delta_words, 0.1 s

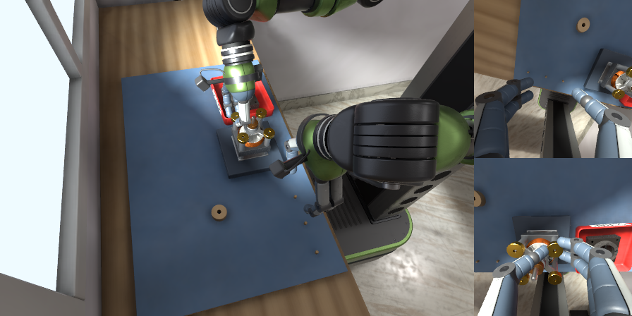R 22 516 440, 0 100 0, -32 0 95, 12, tips 0 -14 143, 12 15 145, -12 15 146. L 135 452 234, 0 100 0, -41 0 91, 59, tips 0 38 145, 12 -38 147, -12 -38 147. Base. Camera 637, 4 84 54, 100 -4 0

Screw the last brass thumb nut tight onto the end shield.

R left 1 up 1 away 1 cw 20 close 12t500530481i500474487m500473486 L right 0 open 1t500499500i500500500m500499500 B500500500
